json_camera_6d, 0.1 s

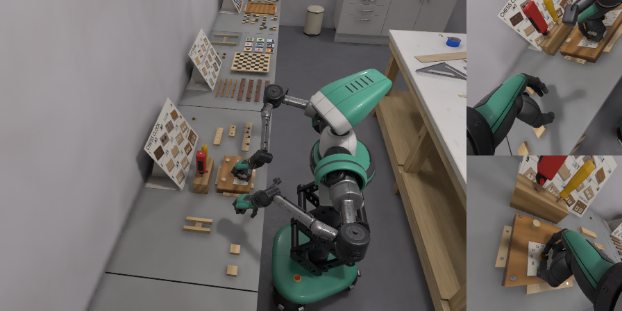R 38 119 1713, -2 74 67, -85 -37 38, 7, tips 17 31 106, 19 62 108, 7 45 63, -10 43 56, -22 42 51. L 55 241 1449, -1 73 68, 84 37 -39, 44, tips 15 -17 124, 24 -77 125, 7 -77 125, -10 -40 66, -21 -39 59. Base. Camera 2155, 1 -73 -68
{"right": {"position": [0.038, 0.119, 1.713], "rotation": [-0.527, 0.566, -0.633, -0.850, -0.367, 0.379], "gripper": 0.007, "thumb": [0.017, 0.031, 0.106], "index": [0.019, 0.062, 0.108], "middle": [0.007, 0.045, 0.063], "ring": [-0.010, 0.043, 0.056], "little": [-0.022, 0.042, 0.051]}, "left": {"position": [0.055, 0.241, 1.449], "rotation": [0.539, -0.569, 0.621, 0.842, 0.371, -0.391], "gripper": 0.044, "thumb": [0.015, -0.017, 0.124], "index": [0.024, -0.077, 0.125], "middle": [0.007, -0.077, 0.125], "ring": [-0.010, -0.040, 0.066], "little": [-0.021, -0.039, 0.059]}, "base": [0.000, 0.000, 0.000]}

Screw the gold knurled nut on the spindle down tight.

{"right": {"position": [0.039, 0.120, 1.711], "rotation": [-0.877, 0.320, -0.358, -0.480, -0.605, 0.635], "gripper": 0.000, "thumb": [0.019, 0.038, 0.103], "index": [0.020, 0.053, 0.103], "middle": [0.007, 0.045, 0.063], "ring": [-0.010, 0.043, 0.056], "little": [-0.022, 0.042, 0.051]}, "left": {"position": [0.055, 0.241, 1.449], "rotation": [0.539, -0.569, 0.621, 0.842, 0.371, -0.391], "gripper": 0.044, "thumb": [0.015, -0.018, 0.124], "index": [0.024, -0.076, 0.125], "middle": [0.007, -0.077, 0.125], "ring": [-0.010, -0.040, 0.065], "little": [-0.021, -0.039, 0.060]}, "base": [0.000, 0.000, 0.000]}
